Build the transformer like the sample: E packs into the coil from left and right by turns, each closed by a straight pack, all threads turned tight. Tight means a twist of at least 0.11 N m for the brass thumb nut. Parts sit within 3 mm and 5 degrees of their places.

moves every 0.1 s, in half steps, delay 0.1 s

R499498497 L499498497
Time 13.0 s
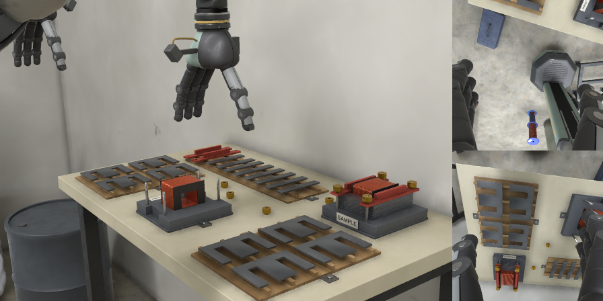C516 R493553496499600499430500571126t500425645i523574647m500574647r477574647e502459425 L399534567500600500570500429126t500576645i523426647m500426647r477426647e330441540

B502502499
B509507496
B518514492
B526521488
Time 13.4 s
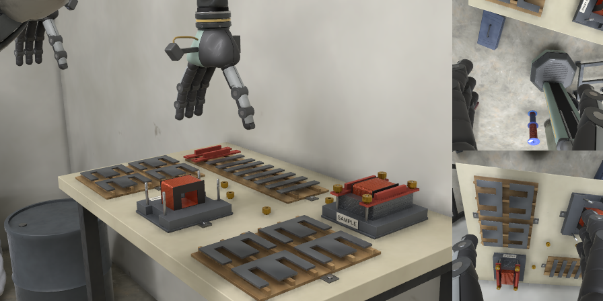C516 R495552498499600500431500572126t500425645i523574647m500574647r477574647e503459429 L401533570500600500569500428126t500576645i523426647m500426647r477426647e332441546

B534527485
B541532482
B547536480
B550539478
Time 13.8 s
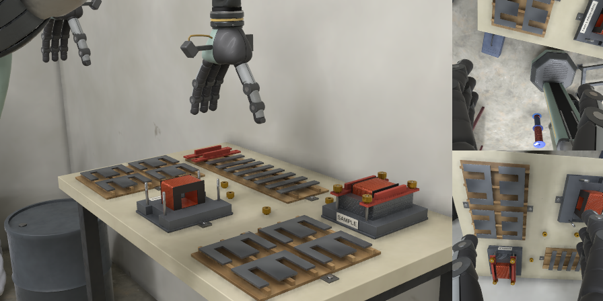C516 R502553514499600499435500576126t500425645i523574647m500574647r477574647e506459444 L412534592500600500566500424126t500576645i523426647m500426647r477426647e342441569

B552540477
B552540477
B551539478
B548538479
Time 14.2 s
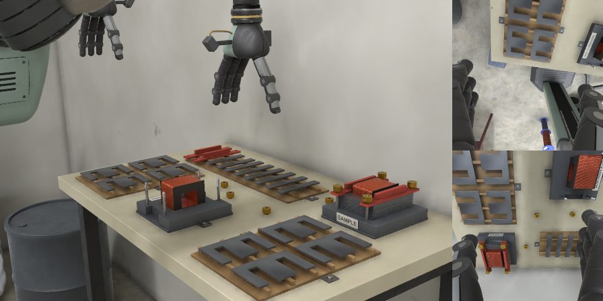C516 R512553534499600499440500580126t500425645i523574647m500574647r477574647e511459463 L428534618500600499560500420126t500576645i523426647m500426647r477426647e356441600

B544535480
B540531482
B532525486
B524519489
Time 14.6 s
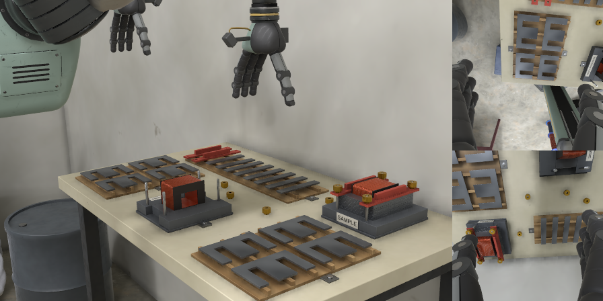C516 R521553549499600499445501583126t500425645i523574647m500574647r477574647e516459477 L441535637500600499556499417126t500576645i523426647m500426647r477426647e368440622

B516513492
B507506497
hold
hold
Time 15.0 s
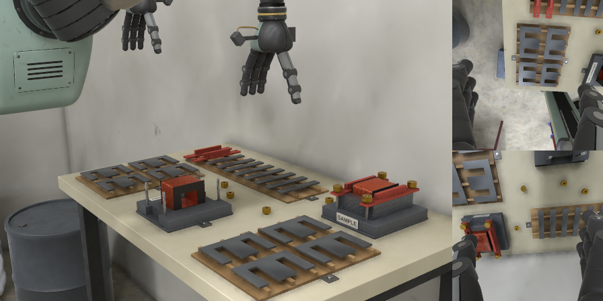C516 R523553552499600499446500584126t500425645i523574647m500574647r477574647e517458480 L444534641500600499555500416126t500576645i523426647m500426647r477426647e371440628

hold
hold
hold
hold
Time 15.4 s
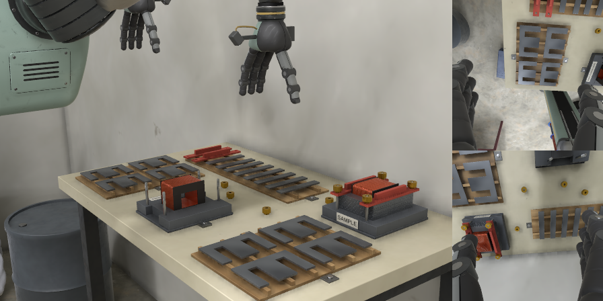C516 R523553552499600499446500584126t500425645i523574647m500574647r477574647e517459481 L444534641500600500555500416126t500576645i523426647m500426647r477426647e372441628

hold
hold
hold
Li500497499r500497499
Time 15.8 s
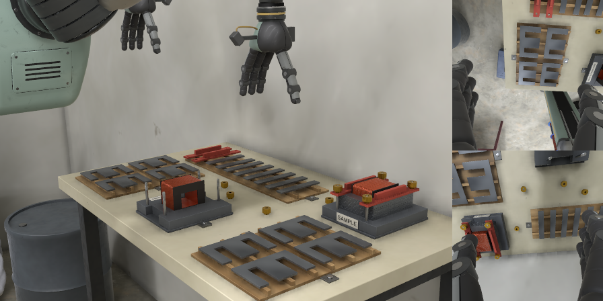C516 R522553552499600499446500584126t500425645i523574647m500574647r477574647e517459481 L444534641500600500555500416126t500576645i523426647m500426647r477426647e371441628

Li500488494r500488494
Li500486493r500486493
Li500481489r500481489
Li500486491r500486491
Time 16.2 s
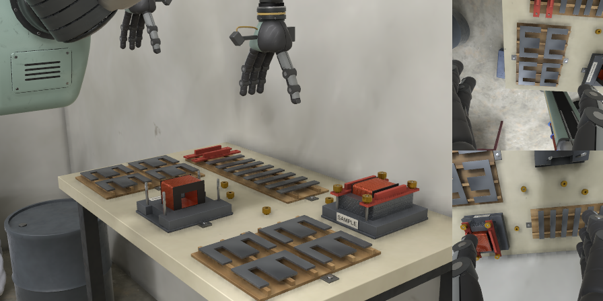C516 R523553552499600499446500584126t500425645i523574647m500574647r477574647e517459481 L444534641500600500555500416126t500576645i523411639m500426647r477411639e371441628

Li500487491r500487491
Li500491493r500491493
hold
hold
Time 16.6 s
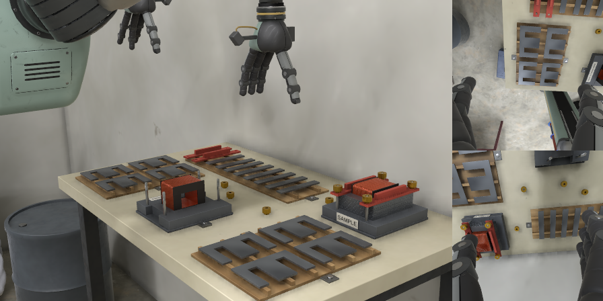C516 R523553552499600499446500584126t500425645i523574647m500574647r477574647e517459481 L444534641500600500555500416126t500576645i523397629m500426647r477397629e371441628

Ri500504499r500504499
Ri500512494r500512494
Ri500518490r500518490
Ri500517490r500517490
Ri500514491r500514491
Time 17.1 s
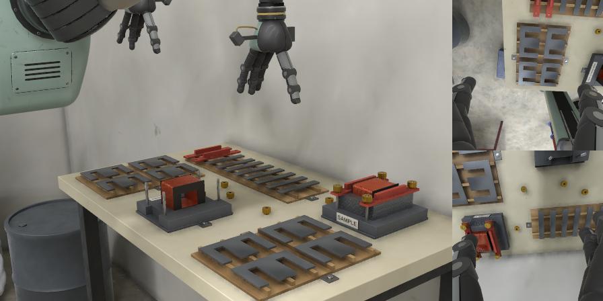C516 R523553552499600499446500584126t500425645i523590638m500574647r477590638e517459481 L444534641500600500555500416126t500576645i523397629m500426647r477397629e371441628

Ri500511492r500511492
Ri500509493r500509493
hold
hold
